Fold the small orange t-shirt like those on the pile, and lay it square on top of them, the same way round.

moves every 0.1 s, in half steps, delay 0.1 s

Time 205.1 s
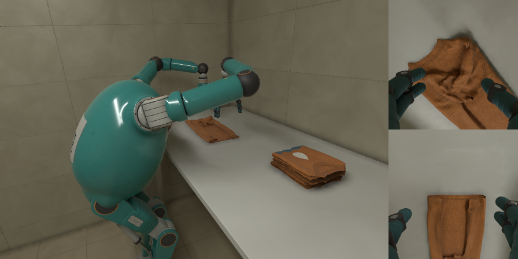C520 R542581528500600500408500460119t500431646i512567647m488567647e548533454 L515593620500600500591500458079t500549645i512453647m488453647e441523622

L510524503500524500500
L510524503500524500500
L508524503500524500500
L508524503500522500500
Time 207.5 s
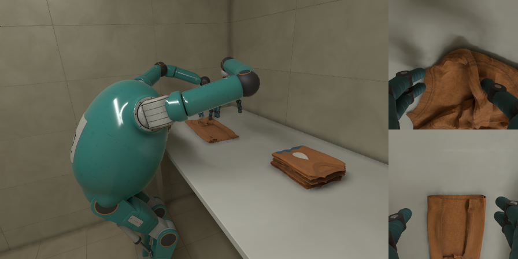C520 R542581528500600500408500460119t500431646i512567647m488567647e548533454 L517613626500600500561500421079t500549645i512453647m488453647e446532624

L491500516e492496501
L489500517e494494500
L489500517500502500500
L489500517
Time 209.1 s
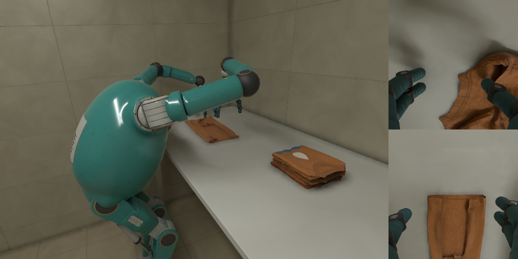C520 R542581528500600500408500460119t500431646i512567647m488567647e548533454 L509613639500600500558500419079t500549645i512453647m488453647e439532626

hold
L500500500
hold
Rt500505500i500496500m500497500 L500498500t500495500i500504500m500504500
R497502499500506500500t500513500i500489500m500489500 L501482497t500488500i500511500m500511500
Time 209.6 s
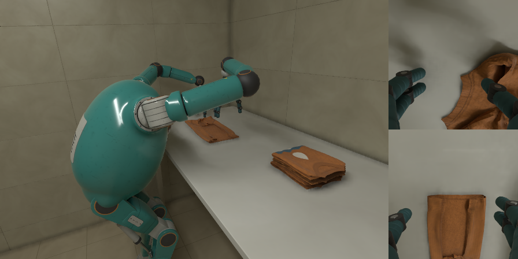C520 R542581528500600500408500460119t500431646i512567647m488567647e548533454 L509613640500600500558500418079t500549645i512453647m488453647e439532626

R493504498500512500500i500489500 L500466496t500488500i500511500m500511500
R490504497500514500500t500508500i500489500m500490500 L503458492500502500500t500489500i500512500m500512500
R489504498500516500500t500505500i500489500m500489500 L505456490t500498500i500502500m500502500
R489506498500518500500t500504500i500489500m500489500 L506464487500502500500t500489498i500509498m500509498
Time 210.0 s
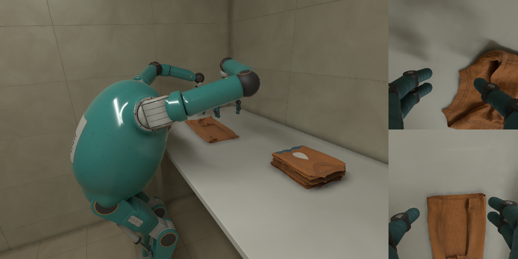C520 R541582527500600500406500467096t500443646i512556647m488556647e548533454 L509607639500600500557500418056t500537646i512464647m488463647e438530626

R489508498500520500500t500505500i500489500m500489500 L508472482500502500500t500498500i500502500m500502500
R487508499500522500500t500507500i500489500m500489500 L512478471498504501500t500489498i500509499m500509499
R486508497500522500500t500508500i500488500m500489500 L520478462t500501501i500501501m500501501
R486508497500522500500t500509500i500488500m500488500 L524480452500504500500e520482490
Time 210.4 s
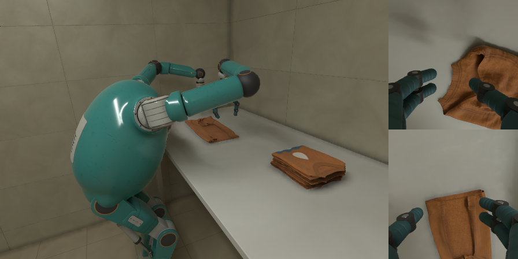C520 R538583527500600500402500481077t500449646i512543647m488543647e548533454 L511600635500600500556500417044t500530645i512470646m488469646e438528625

R487508499500524500500t500509500i500495500m500495500 L529482442
R485510500500524500500t500508500i500495500m500495500e499494496 L532484434500504500500m500499500
R485510500500526500500t500511500m500496500 L535488430500504500500
R485510500502526499500t500502499i500495499m500495499 L534490429500504500500
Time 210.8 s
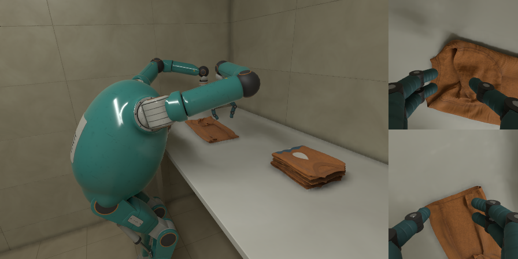C520 R535585527500600500400500499057t500460646i512533647m488534647e548533454 L517596622500600500553500415044t500531646i512470647m488470647e443525623

R485512500502526499500t500511498i500489498m500488498 L535492426500504500500
R485514500502528499500t500502500i500498500m500498500 L534496427500504500500e543486479
R485514500502528499500t500511498i500495499m500494499 L533500431500504500500
R485514500502528499500t500500501i500505501m500505501 L531500432500504500500
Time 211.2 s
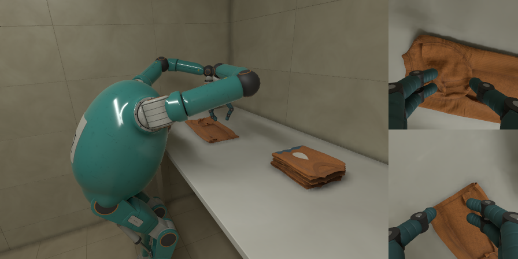C520 R532588527501600501402501519040t500469645i512525646m488526646e548533453 L525595606500600501551501414044t500531646i512470647m488470647e452523619

R485514500502528499500 L531502430500504500500
R486516501502528499500 L532502429501504502500
R486516501502528499500t500498500m500502500 L532502429
R486516501502528499500 L532502429502502499500e548490464
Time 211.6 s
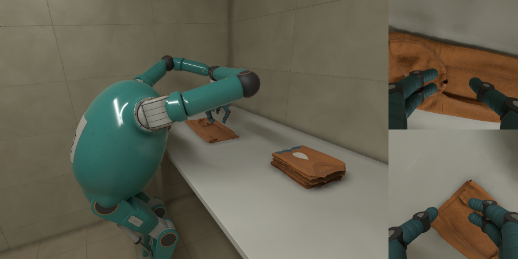C520 R528591527502600502408501540043t500469646i512529647m488530647e548534454 L531595591499600501548501412044t500531646i512470647m488469647e462522613

R486518501502528499500 L531504430502504499500
R488518503503528501500 L531504432502504499500
R488518503503528501500e500498504 L530506434500504500500
R488516503502526499500 L529504437500504500500
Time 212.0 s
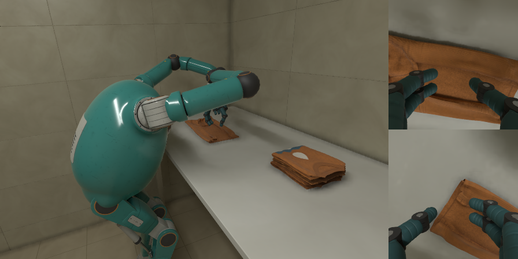C520 R525595527502600503419500559045t500468645i512530647m488530647e548535455 L538596575499600502546503411044t500531646i512470647m488469647e473521605

R487516505502526499500 L527504438
R489516504503526501500 L526506440502502499500
R491516504503524501500 L526508445503504501500
R491518504503522501500 L523512450
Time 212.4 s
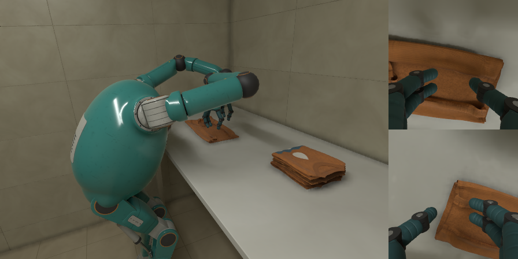C520 R523598528503600504433499574045t500468645i512530647m488530647e548535456 L544597562499600503544503410044t500531646i512470647m488469647e482522597

R493520503503522501500 L520518453500502500500
R495520504502522499500 L519526456500504500500e528510463
R495520504503520501500 L518530459
R497524503503518501500 L518532463502502499500
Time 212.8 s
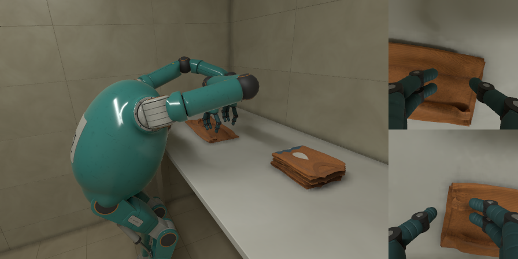C520 R521603529503600505446498584045t500468645i512530647m488530647e548537457 L549601551498600504542504409044t500531646i512470647m488469647e489524588

R499526503503516501500 L515532468502502499500
R500526504503514501500 L512528471
R500522504503512501500 L512524476500502500500
R498514501 L508516486
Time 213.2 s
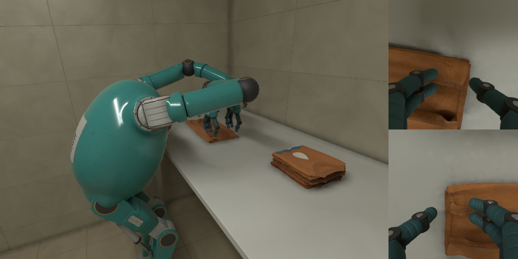C520 R521608529503600506457496590045t500468645i512530647m488530647e549540458 L552608544498600505540505409044t500531646i512470647m488469647e494528582

R500504500500502500500
R500500500
hold
L500500500
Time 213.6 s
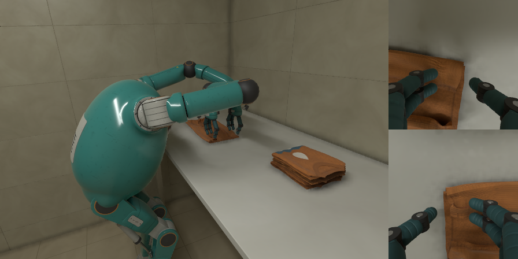C520 R521610530503600507460495592045t500468645i512530647m488530647e549541458 L553610542498600505540505408044t500531646i512470647m488469647e495530580

R500508500 L499506498
R502516499 L499514498
R502522499 L499522498
R502522499 L499522498
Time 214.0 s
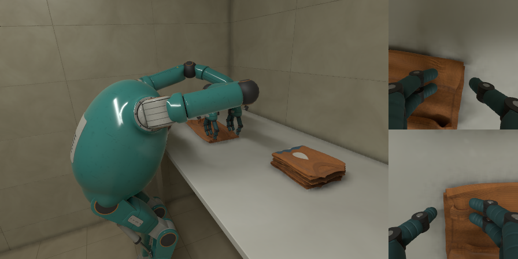C520 R521611529503600507460495591045t500468645i512530647m488530647e549542458 L553611542498600505540505408044t500531646i512470647m488469647e495530580

R501522497 L499522498
R501518497 L499518498
R502510499501500502500e501502497 L500510500
Re500498500
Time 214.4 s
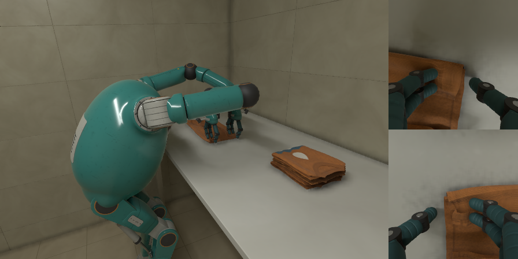C520 R521616529503600507460495591045t500468645i512530647m488530647e549545458 L553616541498600505540505408044t500531646i512470647m488469647e496533580

R500500500
hold
hold
hold
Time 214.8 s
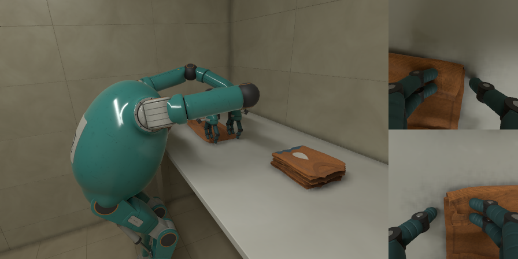C520 R521616529502600507460494591045t500468645i512530647m488530647e549544458 L553616541498600505540505408044t500531646i512470647m488470647e496533580

hold
R500502500 L500504500
R500504500 L500506500
R500506500 L500506500
R501506502 L500504500
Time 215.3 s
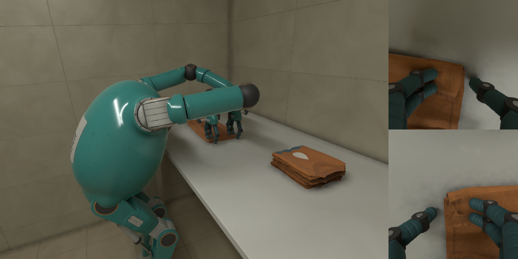C520 R521617529502600507460494591045t500468645i512530647m488530647e549545458 L553617541498600505540505408044t500531646i512470647m488470647e496534580

R501504502 L500506500i500499500
R500504500 L500506500
R500504500
hold
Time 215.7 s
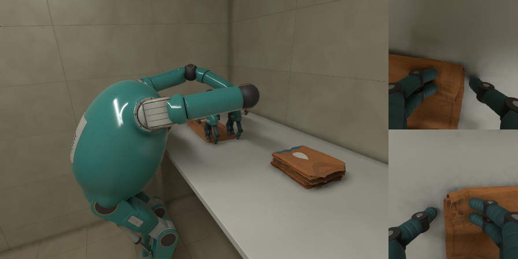C520 R521618529502600507460494591044t500468645i512530647m488530647e549545458 L553617541498600505540505408044t500531646i512470647m488469647e496534580

R502504499i500501500
Rm500501500 Li500499499
Lt500501500
Ri500501500
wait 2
Rt500505500i500496500m500496500 Lt500495500i500504501m500505500
hold
Rt500505500i500496500m500495500 Lm500505500
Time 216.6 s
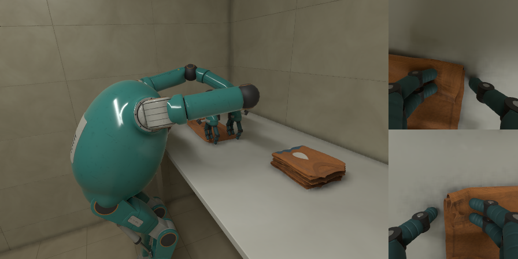C520 R521618529502600507460494591042t500470645i512529646m488529646e550546458 L553617541498600505540505408042t500529645i512470646m488471647e496534580

Rt500505500i500496500m500495500 L500506500t500495500i500505500m500505500
Rt500505500i500496500 Lt500495500i500505500m500505500
Rt500505500i500496500m500496500 L500504500t500495500i500505500m500505500
R500504500t500505500i500496500m500496500 Lt500495500i500505500m500505500
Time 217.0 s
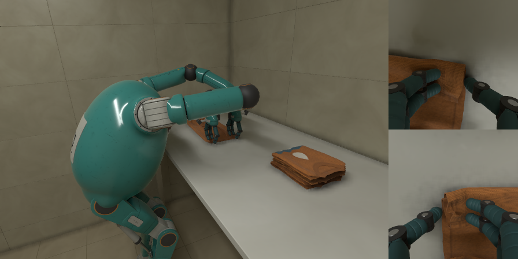C520 R521618529502600507460494591031t500477645i512525646m488525646e550545458 L553617542498600505540505408031t500523645i512475647m488475646e496534580

Rt500505500i500496500m500496500 Lt500495500i500505500m500505500
Rt500505500m500496500 L499506498t500495500i500505500m500505500
Rt500505500i500496500m500496500 Lt500495500i500505500m500505500
Rt500505500m500496500 Lt500495500i500505500m500505500
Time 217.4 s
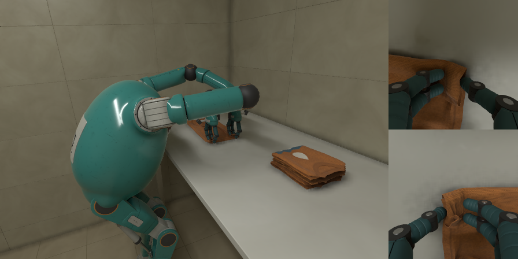C520 R521618529502600507460494591022t500482645i512522646m488521646e549546458 L553617542498600505540506408021t500518645i512480646m488480646e496534580

Rt500505500i500497500m500496500 Lt500495500i500505500
Rt500505500i500497501m500496500 Lt500495500i500505500m500504500
Rt500505500i500497501m500496500 L502504499t500495500i500505500m500504500
R502506499t500505500i500496500m500496500 Lt500495500i500505500m500504500
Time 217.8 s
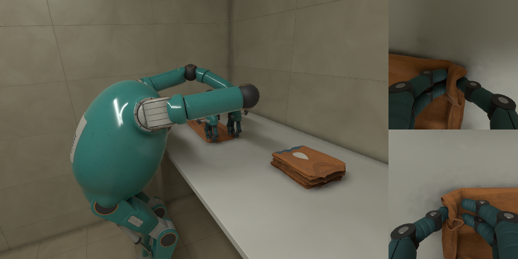C520 R521618529502600508460494591013t500488645i512519646m488517646e549546458 L553617542498600505540506408012t500512646i512484646m488483646e496534580

Rt500505500i500496500m500496500 Lt500495500i500505500m500504500
R501504497t500505500i500496500m500496500 L499506498t500494500i500505500m500505500
Rt500505500i500496501m500496501 Lt500494499i500505500
Rt500506499i500496500m500495500 L500506500500500500500t500493499i500501500m500505500
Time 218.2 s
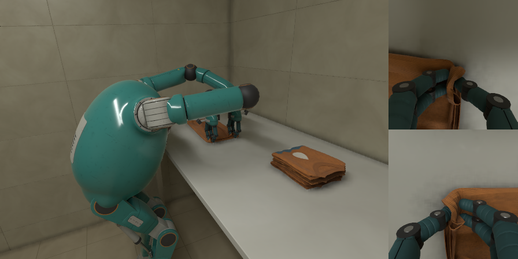C520 R521618529502600508460494591005t500493646i512515646m488515647e549545458 L553617542498600505540505408005t500509647i512487647m488486647e496534580

Ri500495500m500494500 L500506500t500498499m500506500
Rt500505499i500494499m500493499 Lt500498499
Rt500502499m500498499 Lt500492497i500506498m500505498
Rt500502499i500494500 L500506500t500482491i500513495m500511495
R503504497t500511494i500492497m500490496 Lt500474485i500520491m500518491
Rt500520489i500485493m500483493 L500504500t500473483i500521490m500520490
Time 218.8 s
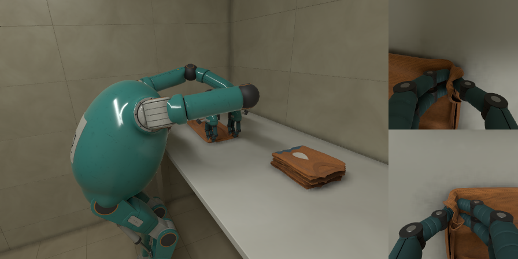C520 R521617529502600508460494591002t500494646i512513647m488514647e549545458 L553617542498600505540506408001t500506646i512488647m488489647e496534580

Rt500527483i500480490m500477490 L500504500i500519491m500519491
Lt500476485
hold
R500504500 L500506500
hold
hold
R499506498
hold
hold
R502504499
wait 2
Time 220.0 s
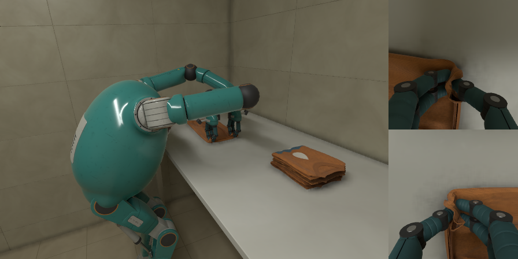C520 R521617529502600507460494591000t500496645i512511646m488512647e549545458 L553617542498600505540505408000t500504645i512489646m488490646e496534580

R499504498
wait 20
R501500497499500498500 L501500497
R503496492 L504496494497500499500
R505488490497502497500 L505490490496500500500
R506482487496502495500 L506484489496500500500
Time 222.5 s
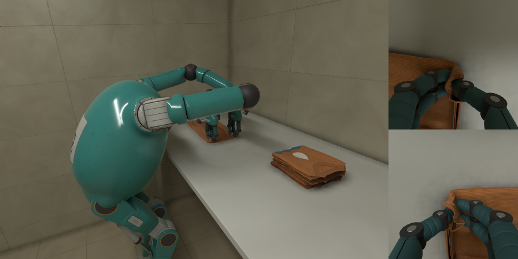C520 R522617528503600507460495592000t500496645i512511646m488512647e550545457 L553616541498600504540504408000t500504645i512489646m488490646e496534579

R508482486496500495500 L508482486495500498500
R510486481496500495500 L510486481
R511488479497500497500 L513488478497500497500
R511490474497500497500 L514490475497500497500
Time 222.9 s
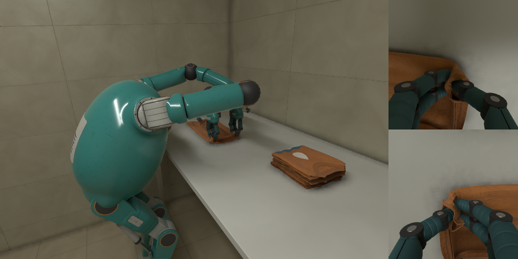C520 R523613525507600504460499592000t500496645i512511646m488512647e549542456 L555613537499600501540501408000t500504645i512490646m488490646e497533579

R514490471496500495500 L513492473497500497500
R516492470496500495500 L514492471497500497500
R517492467496500495500 L518492469494500496500
R517492466496500495500e500484472 L519494467
